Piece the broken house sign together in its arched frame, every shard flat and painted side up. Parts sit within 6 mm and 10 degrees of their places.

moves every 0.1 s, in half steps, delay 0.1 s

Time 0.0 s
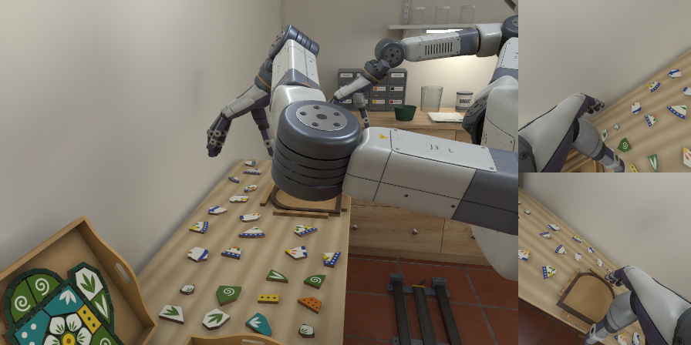C519 R557571542500600500403500522096t515488623i521606624m504606625r487607622l472604602e662515529 L487562456500600500598500478096t515512623i521394624m504394625r487393622l472396602e512538370

hold
R500496500 L500496500
R500486500e500486500 L500486500e500486500
R500474500e500472500 L500472500e500472500
R500460500e500460500 L500460500e500460500
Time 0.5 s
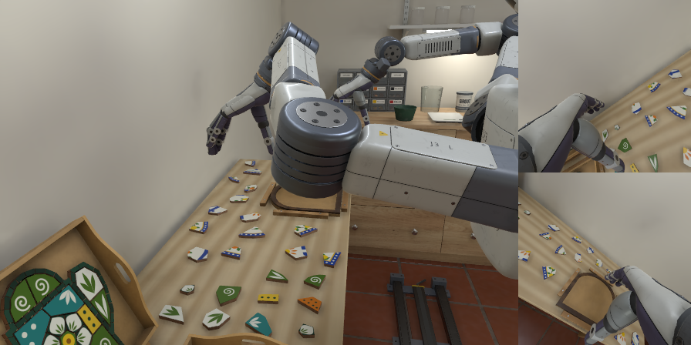C519 R557569542500600500403500522096t515488623i521606624m504606625r487607622l472604602e662514529 L487560456500600500598500478096t515512623i521394624m504394625r487393622l472396602e512537370

R501450498e500458500 L501452498e502454501
R500446500e500456500 L500448500e502452501
R500454500e500456500 L500452500e502454501
R500458500e500458500 L500456500e500458500
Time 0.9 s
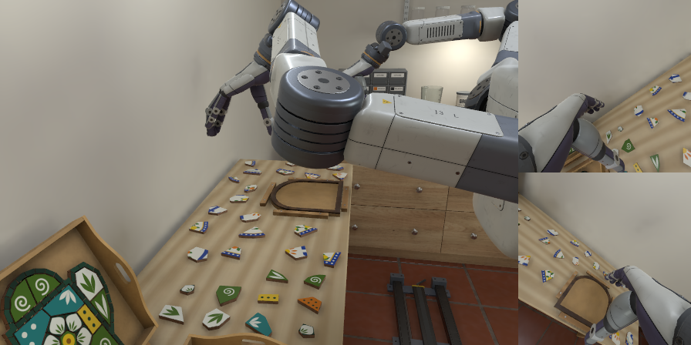C519 R557558542500600500403500522096t515488623i521606624m504606625r487607622l472604602e662506529 L487550456500600500597500478096t515512623i521394624m504394625r487393622l472396602e512528370

R500458500e500458500 L500458500e500458500
R500456500e500458500 L500458500e500458500
R500458500e500458500 L500458500e500458500
R500458500e500458500 L500458500e500458500
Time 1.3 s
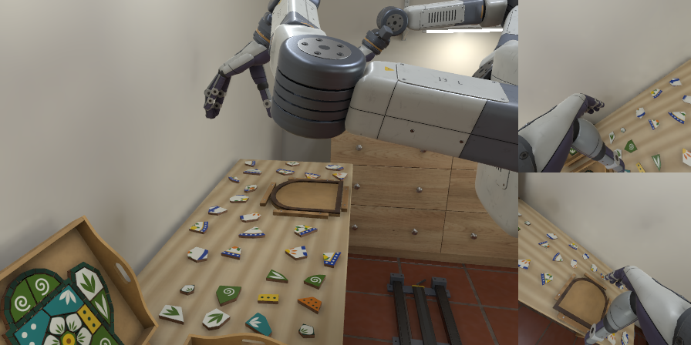C519 R557550542500600500403500522096t515488623i521606624m504606625r487607622l472604602e662497529 L487541456500600500598500478096t515512623i521394624m504394625r487393622l472396602e512519370

R500460500e500458500 L500460500e500460500
R500458500e500458500 L500458500e500458500
R500460500e500458500 L500460500e500458500
R500460500e500458500 L500460500e500458500
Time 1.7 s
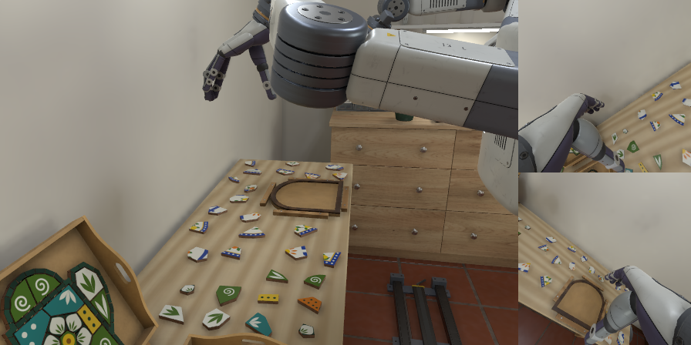C519 R557541542500600500403500522096t515488623i521606624m504606625r487607622l472604602e662488529 L487532456500600500598500478096t515512623i521394624m504394625r487393622l472396602e512510370

R500462500e500458500 L500462500e500460500
R500466500e499458502 L500466500e498462499
R500478500e499466502 L500478500e498472499
hold
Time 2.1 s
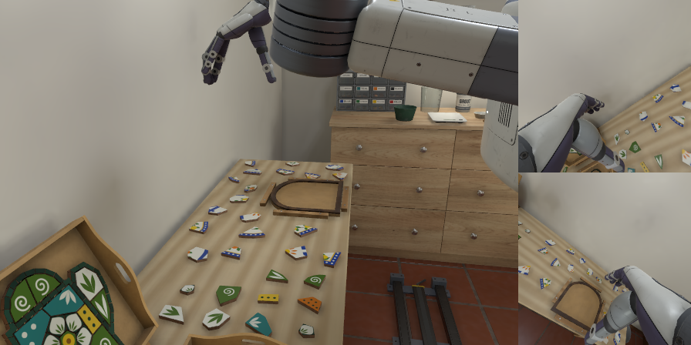C519 R557533542500600500403500522096t515488623i521606624m504606625r487607622l472604602e662478529 L487524456500600500598500478096t515512623i521394624m504394625r487393622l472396602e512500370

hold
hold
hold
L500498500
hold
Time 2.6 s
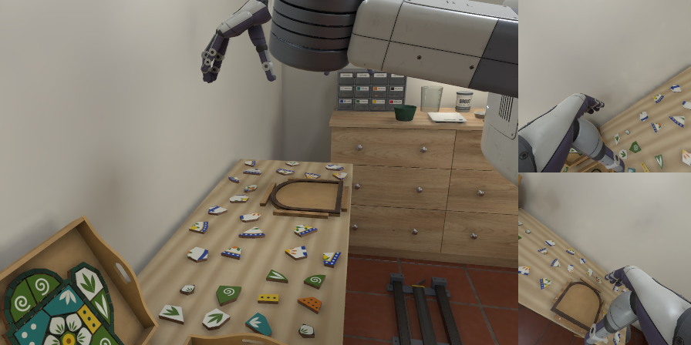C519 R557533542500600500403500522096t515488623i521606624m504606625r487607622l472604602e662477529 L487525456500600500598500478096t515512623i521394624m504394625r487393622l472396602e512500370

B500496502
B500488505
B500477510
B500466515
B499456519
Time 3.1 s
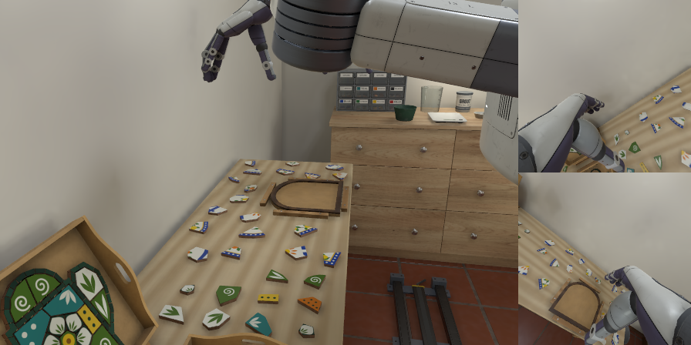C519 R556532544500600500402500521096t515488623i521606624m504606625r487607622l472604602e661477534 L487524457500600501598500479096t515512623i521394624m504394625r487393622l472396602e513500373

B498448523
B497442526
B496438528
B495435528
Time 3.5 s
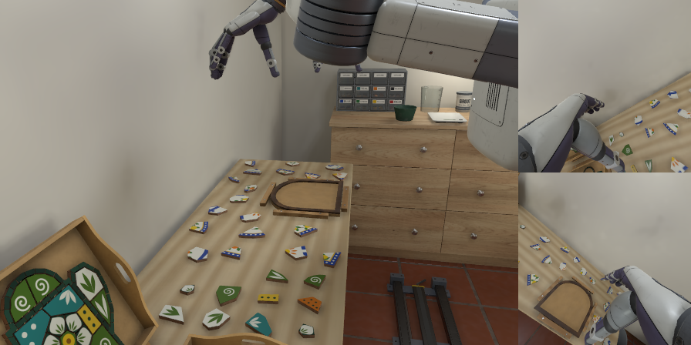C519 R552533562500600500401500514096t515488623i521606624m504606625r487607622l472604602e658477558 L490524470500600500599500486096t515512623i521394624m504394625r487393622l472396602e521500387

B493433529
B491436529
B491439528
B491444526
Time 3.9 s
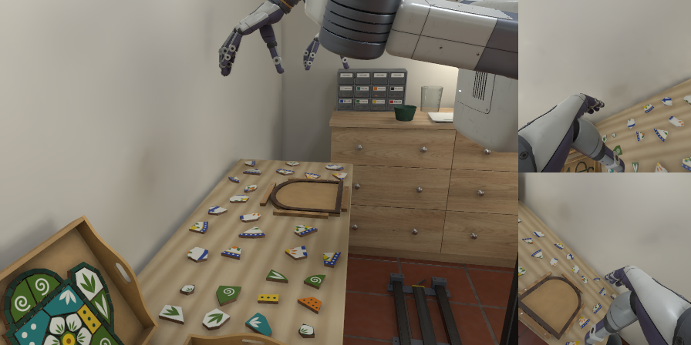C519 R547533583500600500400500505096t515488623i521606624m504606625r487607622l472604602e654477588 L493525486500600500600500495096t515512623i521394624m504394625r487393622l472396602e532500406

B490450522
B490458519
B492468515
B495478510
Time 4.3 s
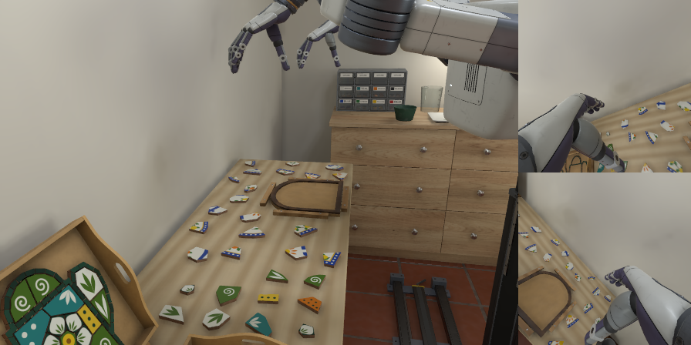C519 R544533599500600500400500498096t515488623i521606624m504606625r487607622l472604602e650477611 L497525499500600500600500502096t515512623i521394624m504394625r487393622l472396602e542500421

B497489505
hold
hold
hold
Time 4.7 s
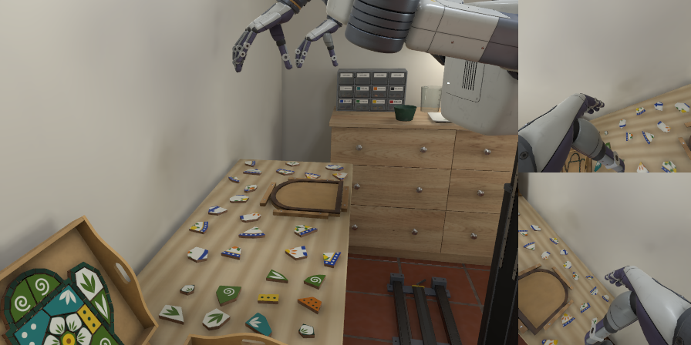C519 R544533603500600500400500496096t515488623i521606624m504606625r487607622l472604602e649477617 L499524502500600500600500504096t515512623i521394624m504394625r487393622l472396602e545500425

hold
hold
hold
Ri499500500m500493500r500499500
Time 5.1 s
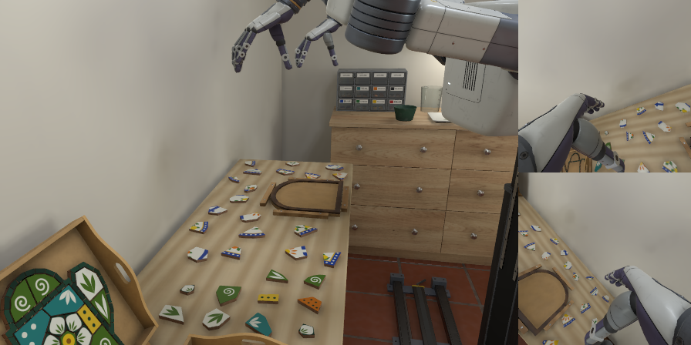C519 R544533602500600500400500496096t515488623i521606624m504606625r487607622l472604602e649477617 L498524501500600500600500504096t515512623i521394624m504394625r487393622l472396602e544500425

Ri497500500m500467494r500480501l501492504
Ri495500500m501444473r501448487l503463506
Ri495500500m502448456r502436457l507439486
Rm501470459r502456447l506444457
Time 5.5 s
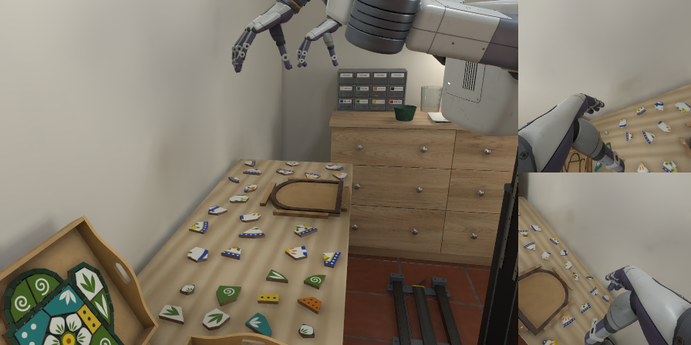C519 R544533602500600500400500496087t515488623i518605624m505574619r488584622l473593607e649477617 L498524501500600500600500504096t515512623i521394624m504394625r487393622l472396602e544500425

Rm501491477r502484459l505471452
Rm501497493r501498485l501495470
Rm501499495r500500498l500501493
Rr500500498l501500498
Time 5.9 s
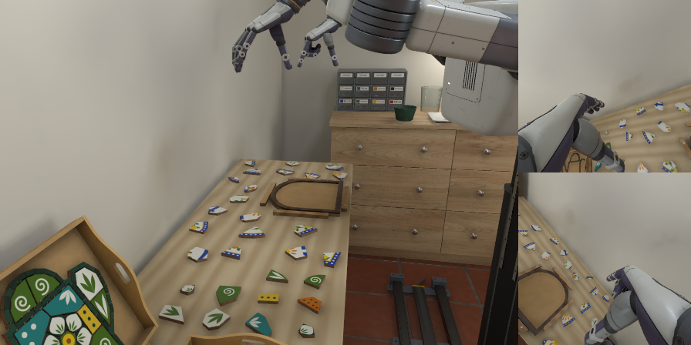C519 R544533603500600500400500496072t515488623i515605624m506544579r490540569l479538562e649477617 L498524501500600500600500504096t515512623i521394624m504394625r487393622l472396602e544500425

Rr500500498
Rl500500498
Rr500500498
Rl500501499
L503502488500498500500
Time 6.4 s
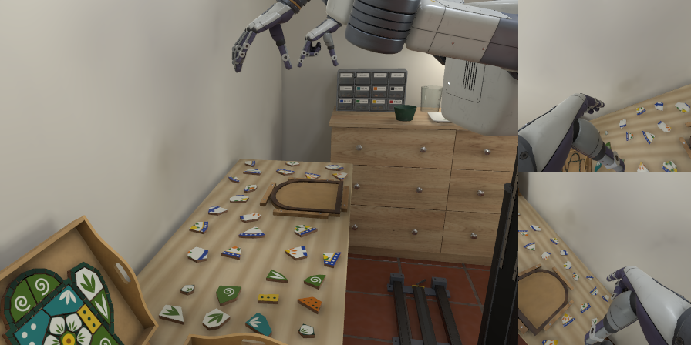C519 R544533602500600500400500496072t515488623i515605624m507543575r490540567l479539560e649477617 L498524501500600500600500504096t515512623i521394624m504394625r487393622l472396602e544500425

L510504470500496500500e505496469
L518506440500494500500e512484439
L531508406500490500500e522488407
L538512383500486500500e528504393
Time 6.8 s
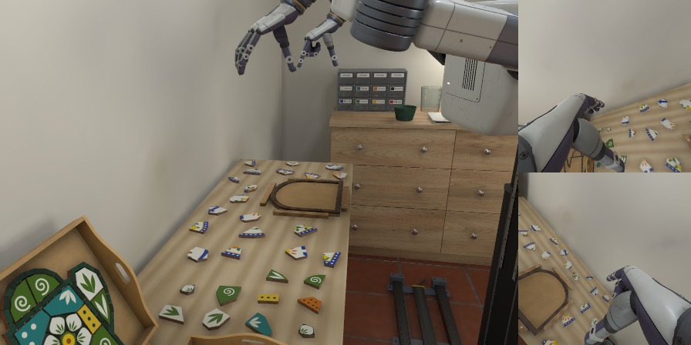C519 R543533603500600500400500496072t515488623i515605624m507543575r490540567l479539559e649477617 L501525493500600500600500507096t515512623i521394624m504394625r487393622l472396602e546499418

L541514373500486500500e534516391
L540514375499486498500e543516392
L543514375499486498500
L542514378499486498500
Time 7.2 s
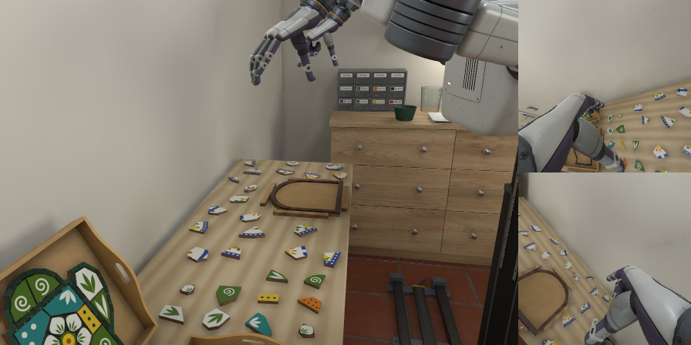C519 R544533602500600500400500496072t515488623i515605624m507543575r490540567l479539559e649477617 L509528467499600500599501517096t515512623i521394624m504394625r487393622l472396602e553501396

L541514376499486498500
L541514376499484498500
L541514376499484498500e586514410
L541514376500486500500
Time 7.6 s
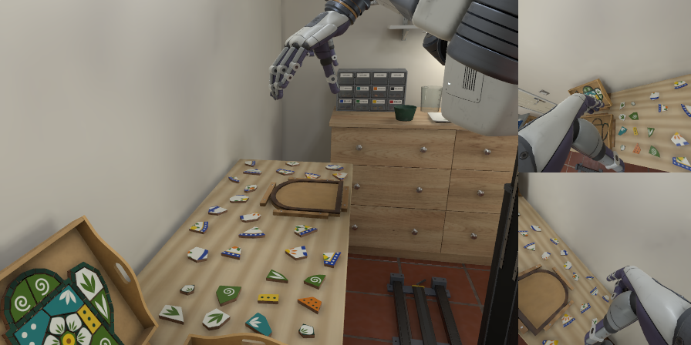C519 R544533602500600500400500496072t515488623i515605624m507543575r490540567l479539559e649478617 L518531442500600500596500528096t515512623i521394624m504394625r487393622l472396602e566506375

L542512378500486500500
L542512378499486498500
L539514377499486498500
L534512394500488500500
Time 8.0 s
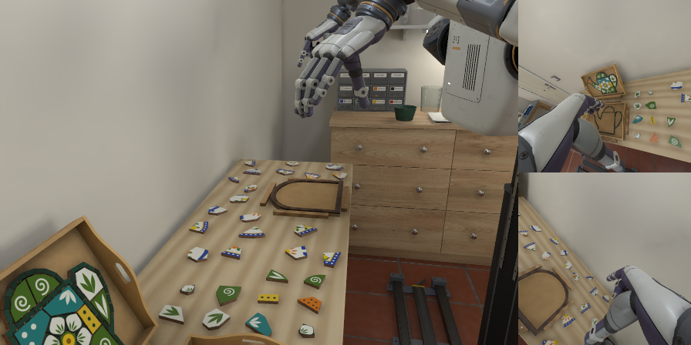C519 R544533602500600500400500496072t515488623i515605624m507543575r490540567l479539559e649477617 L528534413500600500592500538096t515512623i521394624m504394625r487393622l472396602e594511355

L525508422500490500500
L515504457
L505502484
hold
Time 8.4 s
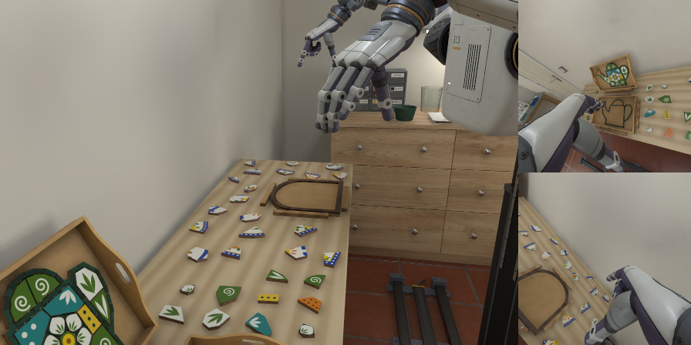C519 R544533602500600500400500496072t515488623i515605624m507543575r490540567l479539559e649477617 L532535402500600500591500542096t515512623i521394624m504394625r487393622l472396602e605513351

hold
hold
hold
hold
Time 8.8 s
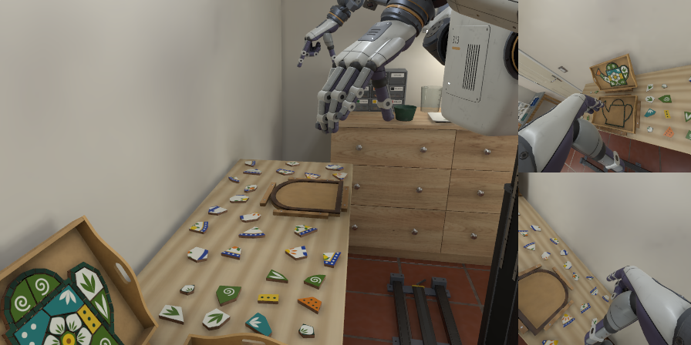C519 R544533602500600500400500496072t515488623i515605624m507543575r490540567l479539559e649477617 L531535402500600500591500542096t515512623i521394624m504394625r487393622l472396602e605513351

L499500498
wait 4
R498500501
R493498508
R484496519501502502500
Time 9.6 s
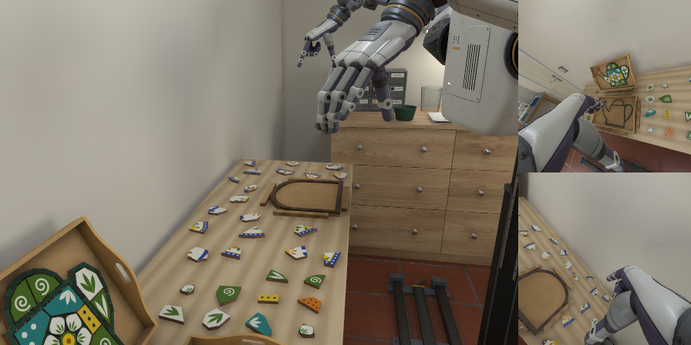C519 R543533603500600500400500496072t515488623i515605624m507543575r490540567l479539559e649477617 L531535402500600500591500542096t515512623i521394624m504394625r487393622l472396602e605513351

R475492530
R467490544501504502500e474522519
R460490554501506502500e468530524
R454492566500508503500e462534525
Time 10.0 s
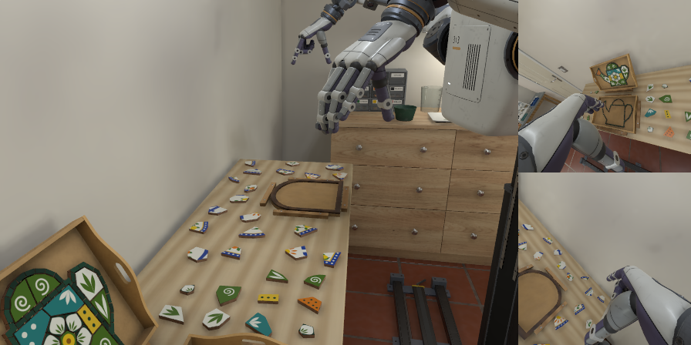C519 R538531610499600501400499498072t515488623i515605624m507543575r490540567l479539559e645480620 L531535402500600500591500542096t515512623i521394624m504394625r487393622l472396602e605513351

R451498575500510503500e457538526
R450502584498512501500e453546527
R453512591497512500500e447554526
R457524598495514496500e445556523
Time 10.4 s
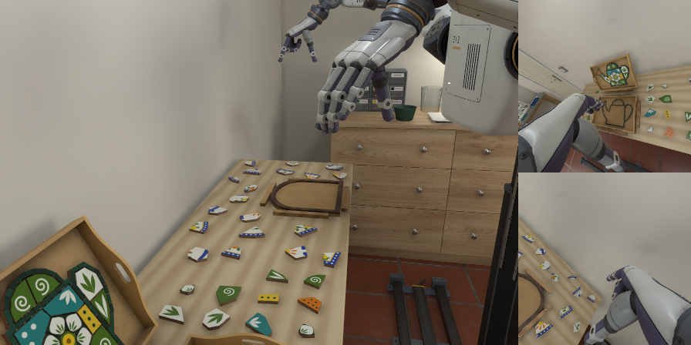C519 R528531626498600499400498506072t515488623i515605624m507543575r490540567l479539559e636488625 L531535402500600500591500542096t515512623i521394624m504394625r487393622l472396602e605512351

R464540603491518494500e445562520
R473556602490520493500e446568517
R483572599487520489500e449572512
R497590594482522486500
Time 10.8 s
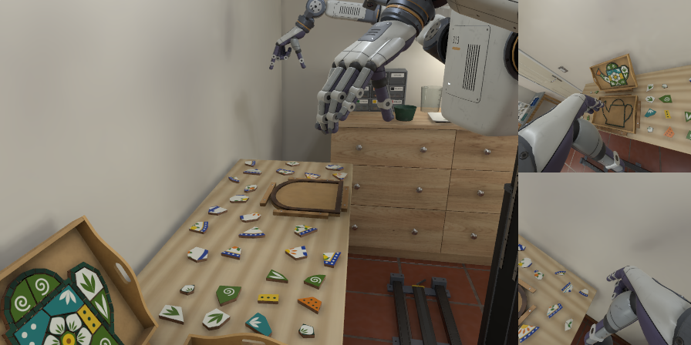C519 R521540646502600492402504518072t515488623i515605624m507543575r490540567l479539559e625501629 L531535402500600500591500542096t515512623i521394624m504394625r487393622l472396602e605513351

R510606585480522483500
R521622574479522481500
R532628558477520479500e461574494
R545634544476518478500e466574490
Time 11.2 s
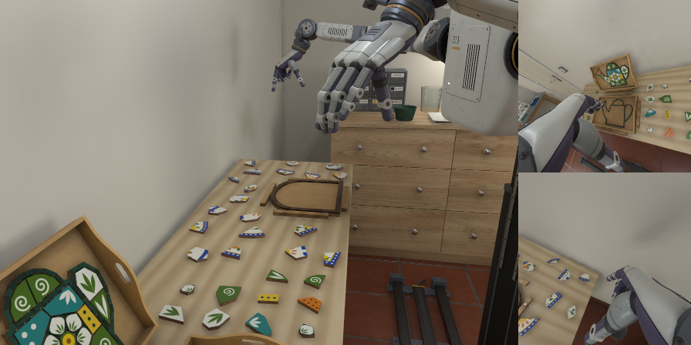C519 R524563662512596476407520531072t515488623i515605624m507543575r490540567l479539559e614517630 L531535402500600500591500542096t515512623i521394624m504394625r487393622l472396602e605513351

R551634530476518478500e469574488
R556630516476516478500e475564486
R556618502477514479500e482556486
R554604493479512481500e482552486
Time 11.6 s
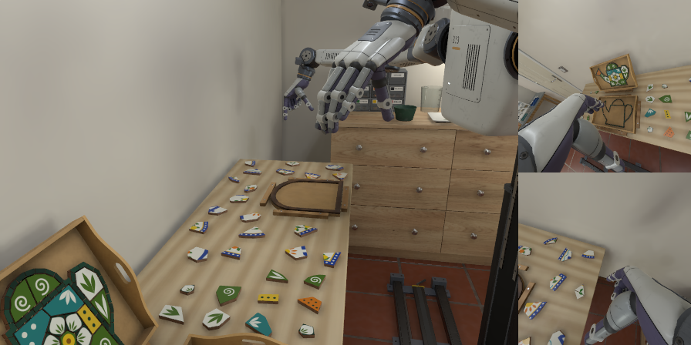C519 R537592667523586454417542536072t515488623i515605624m507543575r490540567l479539559e607535627 L531535402500600500591500542096t515512623i521394624m504394625r487393622l472396602e605513351

R551588488481510484500
R541570488485508486500
R532550489489506488500
R519532491492502493500
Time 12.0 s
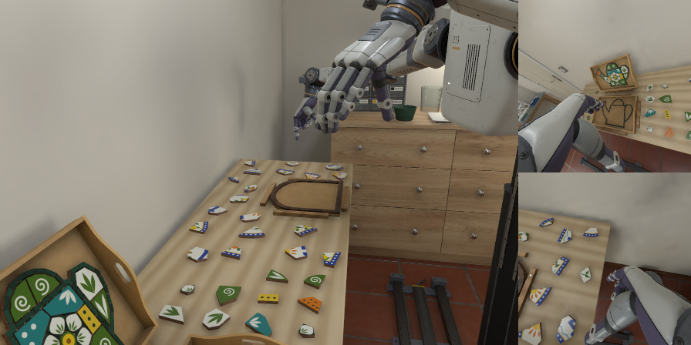C519 R545606664528578444423554536072t515488623i515605624m507543575r490540567l479539559e605541625 L531535402500600500591500542096t515512623i521394624m504394625r487393622l472396602e605513351

R509514496
R502504499500500500500
hold
hold
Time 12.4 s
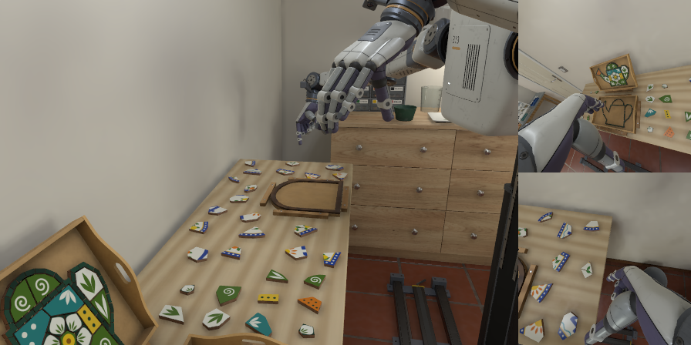C519 R547609663529576442425556535072t515488623i515605624m507543575r490540567l479539559e604543624 L531535402500600500591500542096t515512623i521394624m504394625r487393622l472396602e605513351

hold
hold
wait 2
R494498482t500504501i500492501
R485496459t500512501i500483498
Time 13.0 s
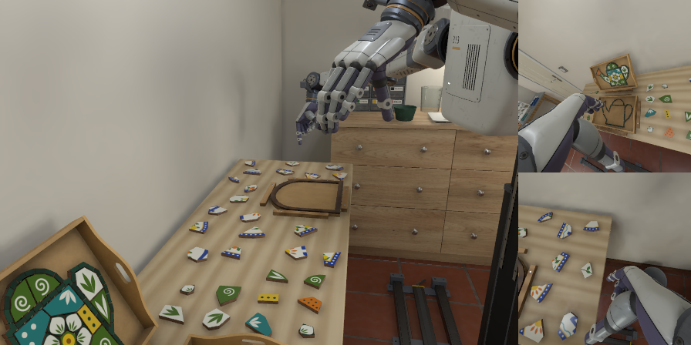C519 R547609663529576442425556535072t515488623i515605624m507543575r490540567l479539559e605543624 L531535402500600500591500542096t515512623i521394624m504394625r487393622l472396602e605513351

R474494427t500511501i500484497
R466492399t500512499i500485488
R461492382t500510494i500494493
R458492377t500512487i500496492
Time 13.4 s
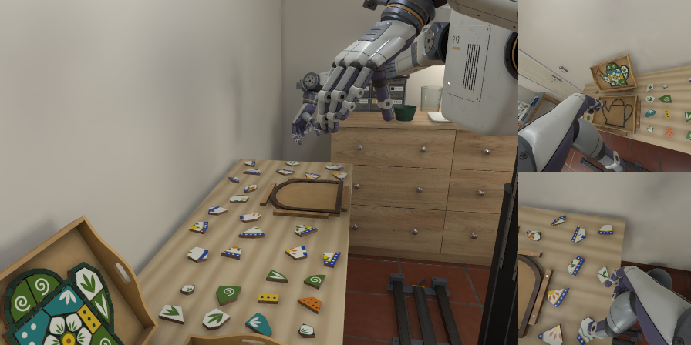C519 R540608643530576442425556535044t515504623i515582616m507543575r490540567l479539559e616539627 L531535402500600500591500542096t515512623i521394624m504394625r487393622l472396602e605513351

R457492380t500511487i500498497
R457492383t501510498i501492496m500500498r500500498l500500499
R457492380t499498502i500498496m500500499r500500499l500500501
R457492380t500500496
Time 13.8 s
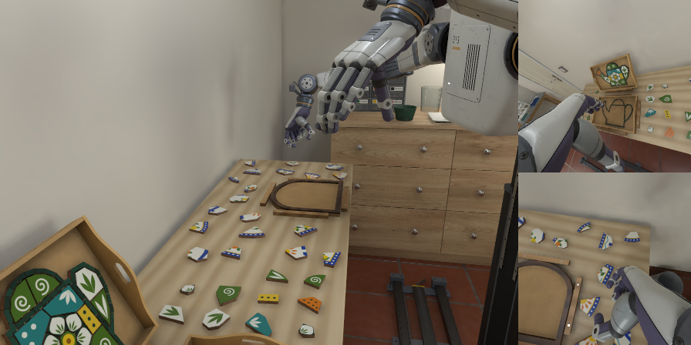C519 R533607622530576442425556535031t516515614i516578612m507543574r490540566l479539559e617538628 L531535402500600500591500542096t515512623i521394624m504394625r487393622l472396602e605513351

R458490382t500504495i500498500m500500499r500501499l500500499
R457492383t500501495i500501500m500500501r500500501l500499500
R457492383t500502501i501496499m499500500r500501500l500500499
R458492382t500505501i501494497m500500497r500500498l500500498
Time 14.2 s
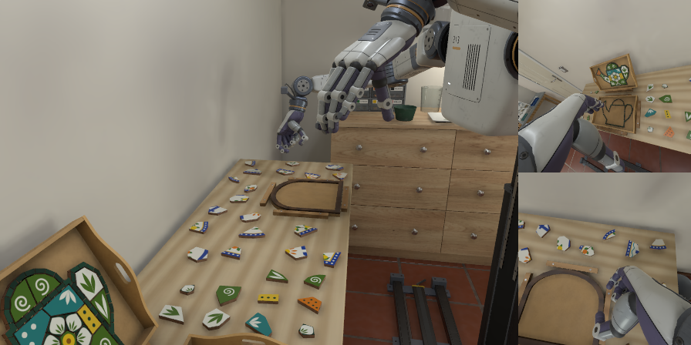C519 R524605597529576442425556535030t516516610i516578610m507543574r490540565l479539559e612545625 L531535402500600500591500542096t515512623i521394624m504394625r487393622l472396602e605513351

R458492382t500499500i500501500m500501500r500500501l501500500
R459492386t500498497i499504500m500500501r500500501
R468494412l500500502
R479496441t500498498
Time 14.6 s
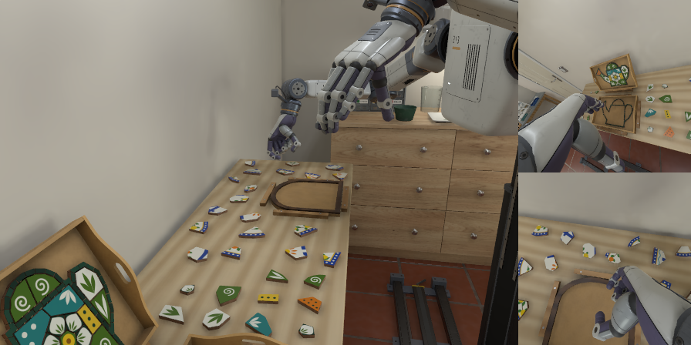C519 R516603574529576442425556535030t516516610i516578609m506544574r490540566l479539559e602556618 L531535402500600500591500542096t515512623i521394624m504394625r487393622l472396602e605513351

R490498470
hold
hold
hold
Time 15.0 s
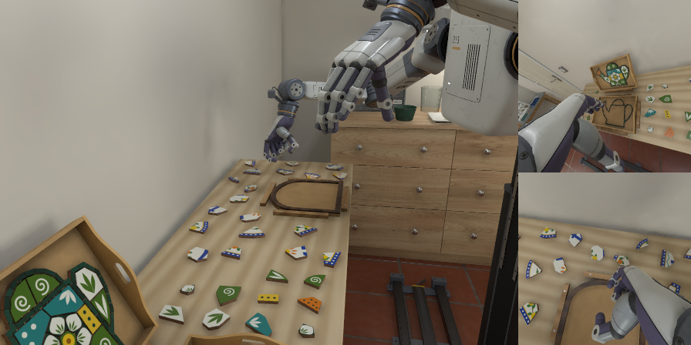C519 R514603568529576442425556535032t516515608i516579609m506543574r490540566l478539560e597559615 L531535402500600500591500542096t515512623i521394624m504394625r487393622l472396602e605513351

hold
R521500495500510500500
R543500488500518500500
R557500483500522500500
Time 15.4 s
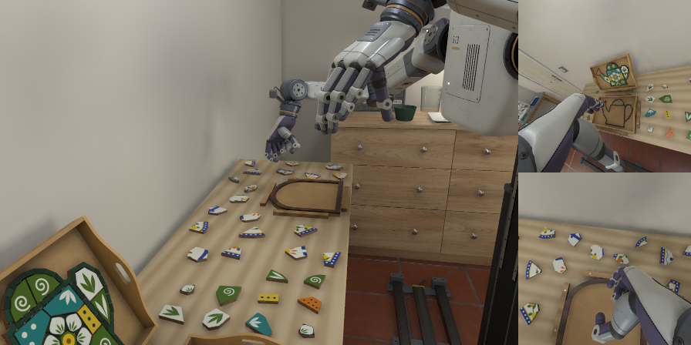C519 R518603567526576441427556540032t516515608i516579609m506543574r490540566l478539560e601558617 L531536402500600500591500542096t515512623i521394624m504394625r487393622l472396602e605513351

R551498482498520501500
R533500488
R511500495499504498500
hold
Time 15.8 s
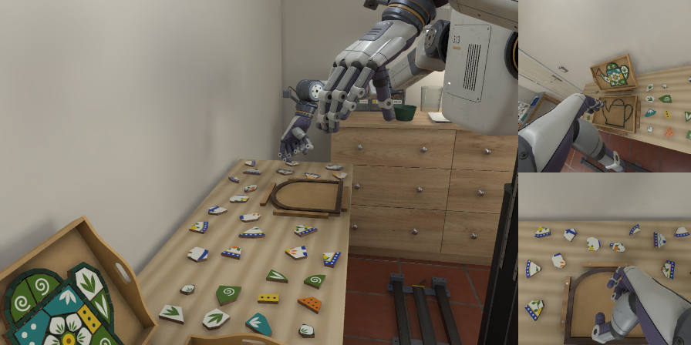C519 R525603564520576438431555546032t516515608i516579609m506543574r490540566l478539560e608555620 L532535402500600500591500542096t515512623i521394624m504394625r487393622l472396602e605513351

hold
hold
R503502480504496502500t500501500i500498500
R505508456508494504500t500506499i501493498m500500498r500500498l501500498
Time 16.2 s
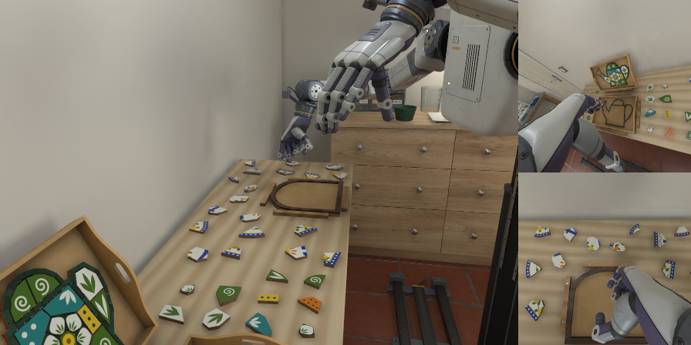C519 R524603564520576438431556546032t516515608i516579609m506543574r490540566l478539560e607555620 L531535402500600500591500542096t515512623i521394624m504394625r487393622l472396602e605513351

R508520423515490507500t500502500i500498500m500501500r500499500l501500500
R511530396520486507500t501507499i501494498m500500498r500500498l501500498
R513534382523484511500t500499500i500499500m500500501r500500501l500500501
R512532377523484511500t500503499i501494498m500500499r500501499l500500499
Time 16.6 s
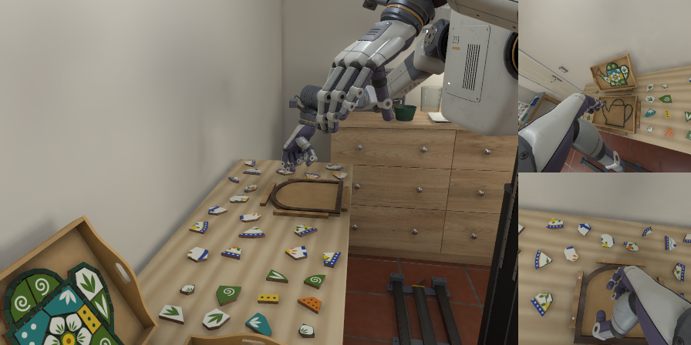C519 R526608547521583449425547546024t516520608i516574607m506544573r490540565l479539559e602563614 L531535402500600500591500542096t515512623i521394624m504394625r487393622l472396602e605513351

R515532378523484511500t500498499i500503500m500500502r500500501l500500501
R515532378524484512500m500500501
R515532378522484514500
R514532376522484514500
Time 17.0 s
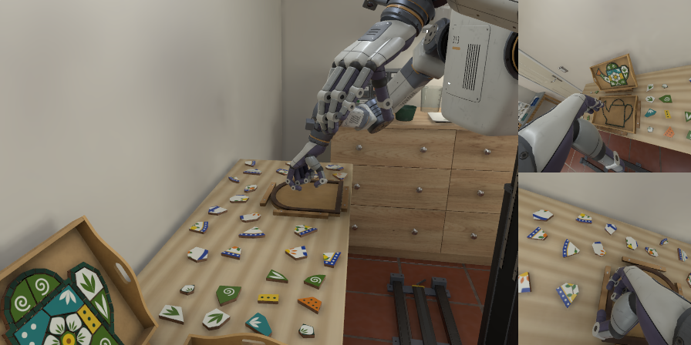C519 R529615523518592466416533544026t516519607i517575607m506544574r490540566l479539559e592576597 L531535402500600500591500542096t515512623i521394624m504394625r487393622l472396602e605513351

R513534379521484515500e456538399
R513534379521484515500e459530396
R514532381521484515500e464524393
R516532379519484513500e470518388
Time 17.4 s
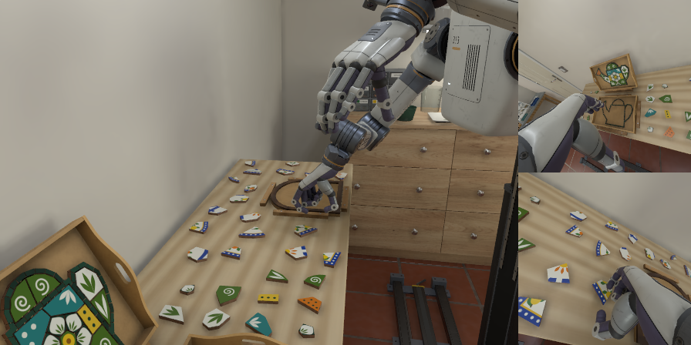C519 R532622498512598482409518537026t516518607i517576607m506543574r490540566l479539559e583585576 L531535402500600500591500542096t515512623i521394624m504394625r487393622l472396602e605513351

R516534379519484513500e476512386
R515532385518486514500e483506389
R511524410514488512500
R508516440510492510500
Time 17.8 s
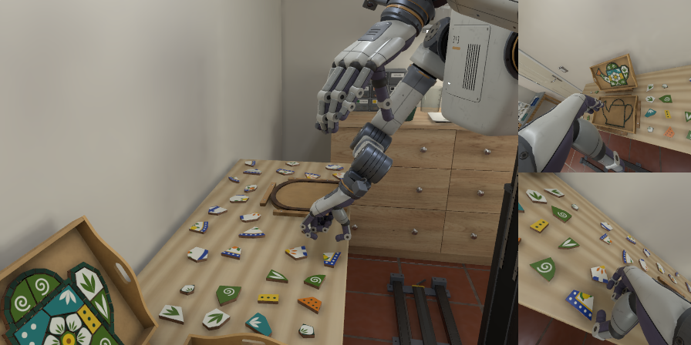C519 R535629474503600497404504529026t516518607i517576607m506543574r490540566l479539559e577587552 L531535402500600500591500542096t515512623i521394624m504394625r487393622l472396602e605513351

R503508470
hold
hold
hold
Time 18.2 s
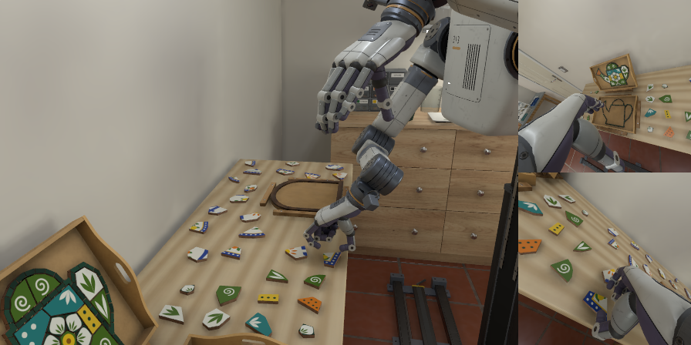C519 R535630469500600500404500526026t516518607i517576607m506543574r490540566l479539559e577587544 L531535402500600500591500542096t515512623i521394624m504394625r487393622l472396602e605513351

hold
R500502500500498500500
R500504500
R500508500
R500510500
